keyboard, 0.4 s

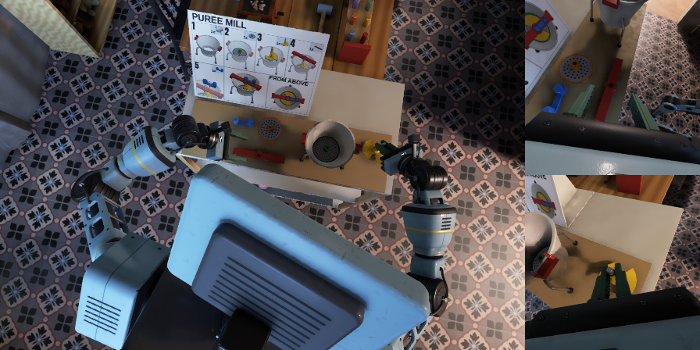R 386 983 277, -30 71 64, 90 0 43, 10. L -65 979 265, 71 70 -5, -7 1 -100, 62. Base. Camera 1073, 0 98 18, 100 0 0

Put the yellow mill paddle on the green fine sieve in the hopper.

R> a2 r45 s7 q1 x10
